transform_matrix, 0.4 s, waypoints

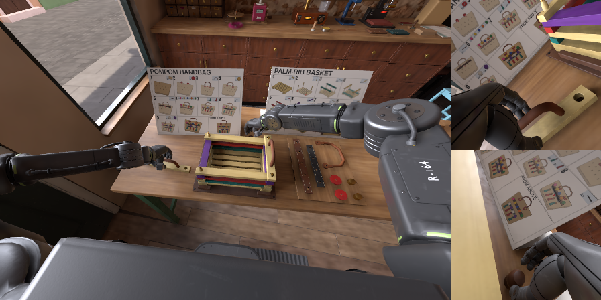R 623 -65 38, -1 0 -100, 76 64 -1, 32, tips 13 17 104, 17 62 105, 3 62 105, -11 64 102, -24 65 92. L 437 285 40, 0 -1 -100, -100 9 0, 34, tips 12 -17 104, 18 -63 105, 4 -63 105, -11 -63 102, -24 -65 92. Base. Camera 128 9 573, 59 6 -80, 10 -99 0
right matrix: -0.644 0.765 -0.005 0.623 0.765 0.644 -0.004 -0.065 0.000 -0.007 -1.000 0.038; gripper: 0.032; thumb: 0.013 0.017 0.104; index: 0.017 0.062 0.105; middle: 0.003 0.062 0.105; ring: -0.011 0.064 0.102; little: -0.024 0.065 0.092
left matrix: -0.095 -0.996 0.000 0.437 -0.995 0.095 -0.005 0.285 0.005 -0.001 -1.000 0.040; gripper: 0.034; thumb: 0.012 -0.017 0.104; index: 0.018 -0.063 0.105; middle: 0.004 -0.063 0.105; ring: -0.011 -0.063 0.102; little: -0.024 -0.065 0.092
base: 0.000 0.000 0.000

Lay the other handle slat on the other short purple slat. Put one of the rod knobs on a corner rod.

right matrix: -0.644 0.765 -0.003 0.624 0.765 0.644 -0.004 -0.065 -0.001 -0.005 -1.000 0.025; gripper: 0.034; thumb: 0.013 0.016 0.104; index: 0.017 0.063 0.105; middle: 0.004 0.062 0.105; ring: -0.011 0.063 0.102
left matrix: -0.097 -0.995 0.002 0.436 -0.995 0.097 -0.006 0.285 0.006 -0.003 -1.000 0.014; thumb: 0.012 -0.016 0.104; middle: 0.004 -0.064 0.105; little: -0.023 -0.065 0.092
